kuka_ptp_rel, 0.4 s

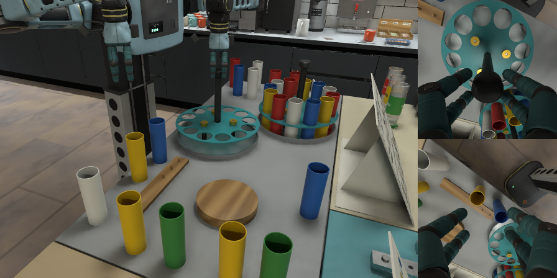R joints 70 101 -49 131 -73 103 75, 309 -370 330, 0 0 -100, -75 66 0, 54, tips 18 -35 131, 19 35 131, -19 35 131, -19 -35 131. L joints 95 13 -88 99 -85 92 -150, 395 -32 261, 0 0 -100, -56 83 0, 40, tips 18 28 131, 19 -28 131, -19 -28 131, -19 28 131. Torso joints 759. Base. Camera 969 -907 593, -50 71 -50, 82 58 0

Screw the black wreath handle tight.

R: PTP_REL {A1 -0.06, A2 0.05, A3 -0.10, A4 0.07, A5 -0.08, A6 -0.15, A7 -0.01}
R: GRIP(53.7)
L: PTP_REL {A1 1.68, A2 0.28, A3 -1.68, A4 0.38, A5 1.20, A6 -1.65, A7 44.49}
